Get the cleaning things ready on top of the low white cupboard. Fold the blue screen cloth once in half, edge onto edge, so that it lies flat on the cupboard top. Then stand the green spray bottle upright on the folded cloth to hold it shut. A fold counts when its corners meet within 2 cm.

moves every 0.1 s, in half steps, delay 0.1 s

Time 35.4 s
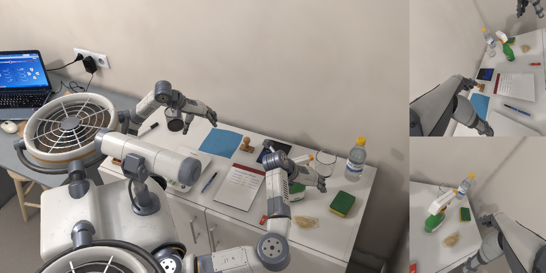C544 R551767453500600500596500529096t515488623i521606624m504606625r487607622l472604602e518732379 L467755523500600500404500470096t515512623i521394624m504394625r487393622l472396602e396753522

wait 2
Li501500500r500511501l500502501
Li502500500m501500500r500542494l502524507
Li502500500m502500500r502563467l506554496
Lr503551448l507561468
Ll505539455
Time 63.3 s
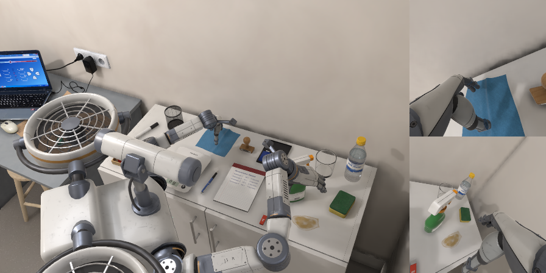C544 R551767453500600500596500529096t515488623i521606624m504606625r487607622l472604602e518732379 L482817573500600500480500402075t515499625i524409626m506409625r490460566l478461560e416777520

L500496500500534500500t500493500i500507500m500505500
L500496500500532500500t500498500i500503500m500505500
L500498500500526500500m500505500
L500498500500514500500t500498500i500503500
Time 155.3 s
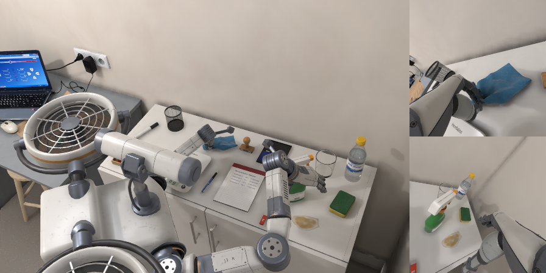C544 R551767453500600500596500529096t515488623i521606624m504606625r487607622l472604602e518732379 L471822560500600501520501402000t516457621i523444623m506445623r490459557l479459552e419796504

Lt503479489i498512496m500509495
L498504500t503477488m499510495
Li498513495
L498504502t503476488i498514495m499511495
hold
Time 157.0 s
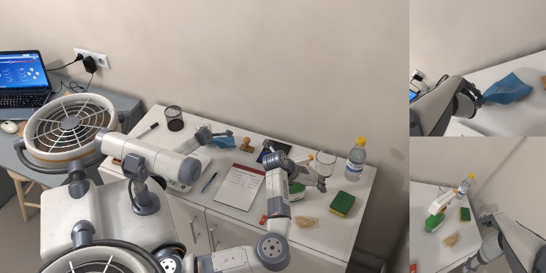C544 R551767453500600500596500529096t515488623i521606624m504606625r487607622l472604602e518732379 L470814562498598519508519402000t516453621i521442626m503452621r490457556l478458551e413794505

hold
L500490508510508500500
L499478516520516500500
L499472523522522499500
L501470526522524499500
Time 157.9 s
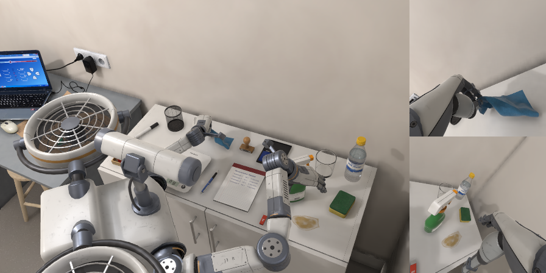C544 R551768453500600500596500529096t515488623i521606624m504606625r487607622l472604602e518732379 L471805571507591542485542411000t516453621i520441626m503452622r490457556l478458551e403791505

L503494514506512499500e485488505
L504496507502506500500
hold
hold
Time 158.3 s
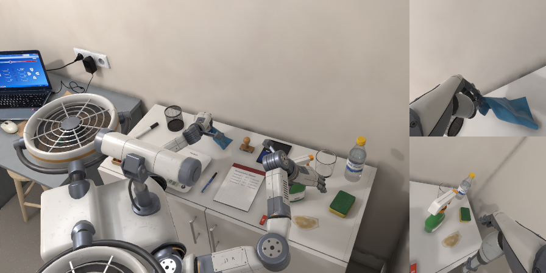C544 R551767453500600500596500529096t515488623i521606624m504606625r487607622l472604602e518732379 L472804574511589544478545414000t516453621i520441626m503452622r490457556l478458551e400788506

hold
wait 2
L502502510498516500500
L505502522496532501500
L506500529494538501500
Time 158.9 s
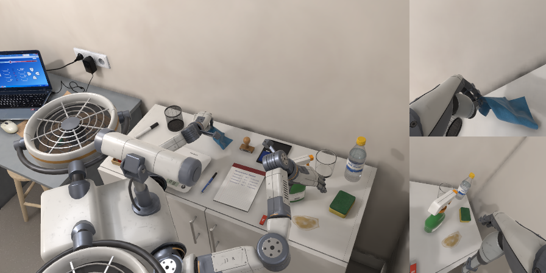C544 R551767453500600500596500529096t515488623i521606624m504606625r487607622l472604602e518732379 L472804575514590542471544415000t516453621i520441626m503452622r490457556l478458551e399787506

L511498532494538501500
L511500534496536503500
L511502534496536503500
L513500532496538503500
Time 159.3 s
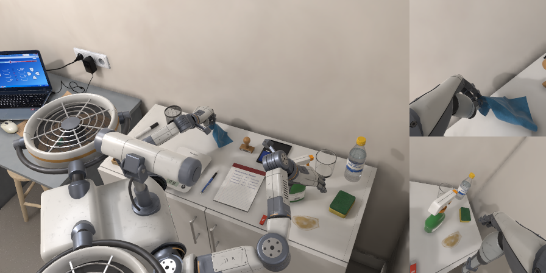C544 R551767453500600500596500529096t515488623i521606624m504606625r487607622l472604602e518732379 L475804583524592532445540427000t516453621i520441626m503451622r490457556l478458551e394775513

L514498528496536501500
L511498522496534503500
L508498517496532503500e519470521
L504498511498530500500e520504508
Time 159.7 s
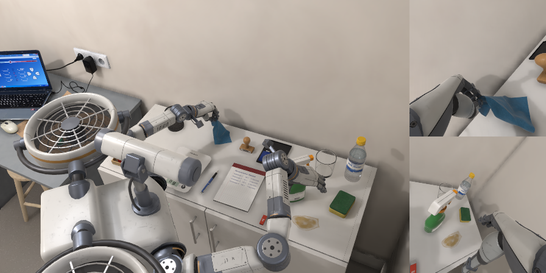C544 R551767453500600500596500529096t515488623i521606624m504606625r487607622l472604602e518732379 L477804587528593524429537441000t516453621i520441626m503451622r490457556l478458551e395763519

L503498505500526500500e519518502
L500500500500518500500
L502500498
hold
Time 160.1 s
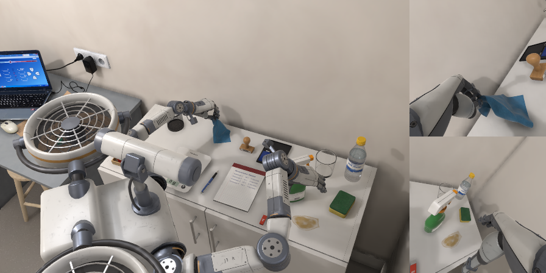C544 R551767453500600500596500529096t515488623i521606624m504606625r487607622l472604602e518732379 L478804588532593519420537453000t517453621i520441626m503451622r490457556l478458551e399765520

hold
hold
L500482490498486502500
L501464477499474504500
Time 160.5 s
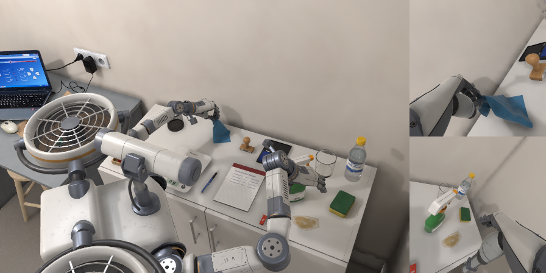C544 R551768453500600500596500529096t515488623i521606624m504606625r487607622l472604602e518732379 L478804588532593519421537452000t517453621i520441626m503451622r490457556l478458551e399765520

L505448466498468502500
L503444467496464503500
L500442469496462503500
L496442470496460501500
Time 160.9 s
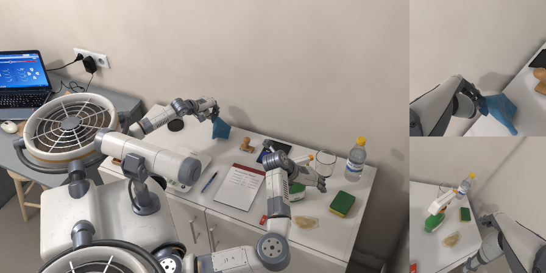C544 R551768453500600500596500529096t515488623i521606624m504606625r487607622l472604602e518732379 L478792582523594524434534433000t517453621i520441626m503451622r490457556l478458551e394762519

L491446467496460501500
L488452464496462503500
L482466461496464503500e506486507
L477478458498464500500
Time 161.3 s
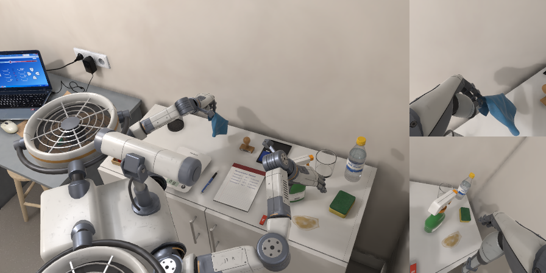C544 R551767453500600500596500529096t515488623i521606624m504606625r487607622l472604602e518732379 L476781574515595528455532416000t517453621i520441626m503452622r490457556l478458551e395762519

L468492456498462500500
L467498458498464500500
L478502474498478500500
hold
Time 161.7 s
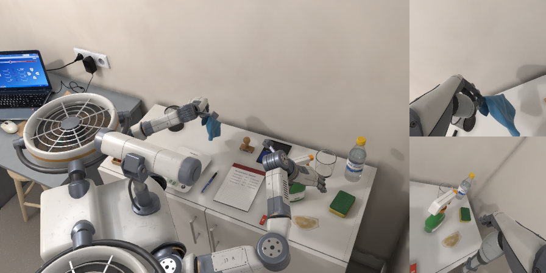C544 R551767453500600500596500529096t515488623i521606624m504606625r487607622l472604602e519732379 L469779565508595531479532408000t517453621i520441626m503452622r490457556l478458551e395761520

hold
hold
hold
hold
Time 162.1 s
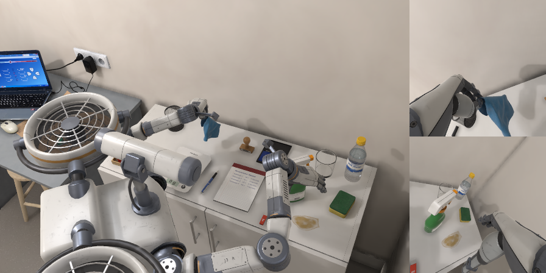C544 R551768453500600500596500529096t515488623i521606624m504606625r487607622l472604602e519732379 L469779565507595530480531407000t517453621i520441626m503452622r490457556l478458551e395761520

hold
hold
hold
hold
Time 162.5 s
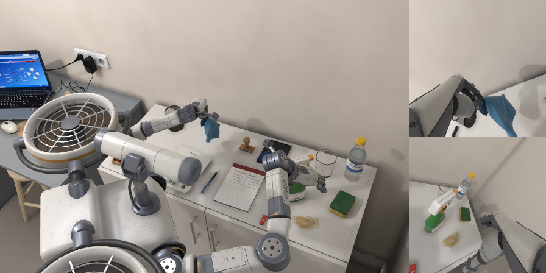C544 R551767453500600500596500529096t515488623i521606624m504606625r487607622l472604602e519732379 L469779565507595530480531407000t517453621i520441626m503452622r490457556l478458551e395761520

hold
hold
hold
hold
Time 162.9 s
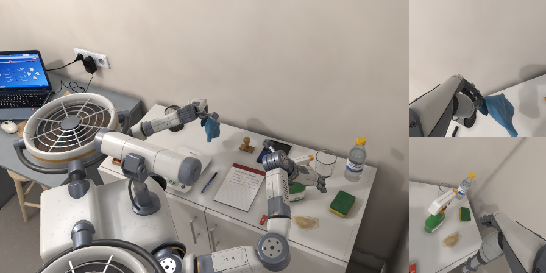C544 R551767453500600500596500529096t515488623i521606624m504606625r487607622l472604602e519732379 L469779565507595530480531407000t517453621i520441626m503452622r490457556l478458551e395761520

hold
hold
hold
hold
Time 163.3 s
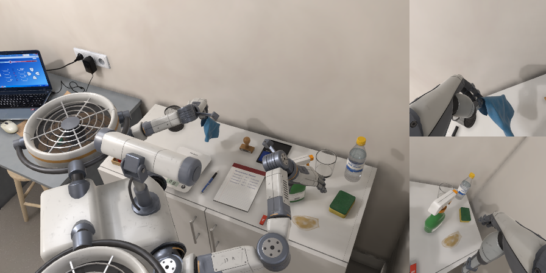C544 R551767453500600500596500529096t515488623i521606624m504606625r487607622l472604602e519732379 L469779565507595530480531407000t517453621i520441626m503452622r490457556l478458551e395761520

hold
hold
hold
hold
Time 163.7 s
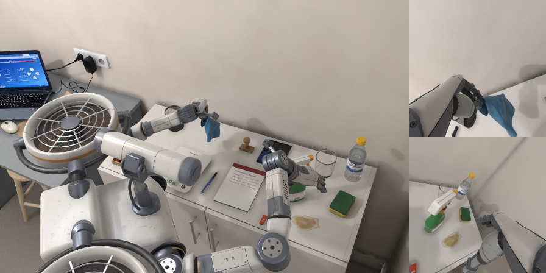C544 R551767453500600500596500529096t515488623i521606624m504606625r487607622l472604602e519732379 L469779565507595530480531407000t517453621i520441626m503452622r490457556l478458551e395761520

hold
hold
hold
hold
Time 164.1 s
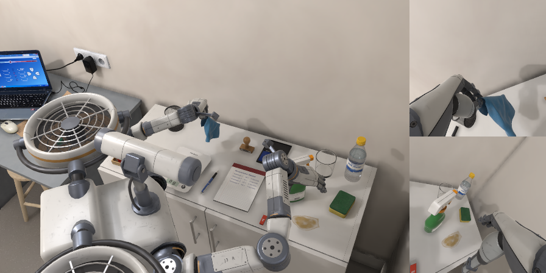C544 R551767453500600500596500529096t515488623i521606624m504606625r487607622l472604602e518732379 L469779565507595530480531407000t517453621i520441626m503452622r490457556l478458551e395761520

hold
hold
hold
hold
